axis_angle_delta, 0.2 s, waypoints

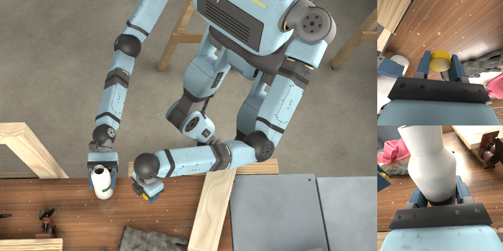R 808 72 62, 70 70 -12, 71 -70 0, 56. L 731 207 80, 0 0 -100, 13 99 0, 40. Camera 1209 769 1590, -42 -36 -84, -68 73 3

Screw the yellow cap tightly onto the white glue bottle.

right position: 0.0 0.0 0.0; rotation: 0.26 0.96 0.06 0.1; gripper: 4.6
left position: 1.2 -2.2 3.5; rotation: 0.01 0.00 1.00 20.6; gripper: 0.1
